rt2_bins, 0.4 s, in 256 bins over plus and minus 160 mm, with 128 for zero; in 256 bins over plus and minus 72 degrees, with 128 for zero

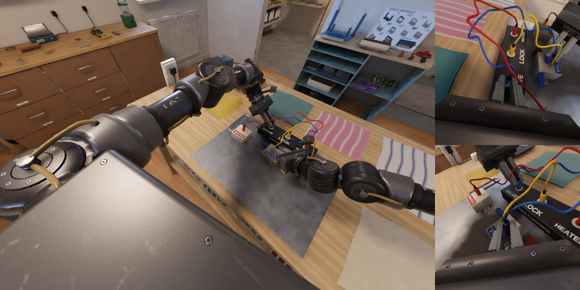R 543 14 60, 56 62 -54, 74 -67 0, 13. L 675 90 62, -17 -75 -64, -98 22 0, 13. Base. Camera 113 40 560, 51 32 -80, 53 -85 0

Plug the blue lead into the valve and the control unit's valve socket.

0 128 129 128 129 128 128 189 128 128 129 128 128 128 189 128 128 128
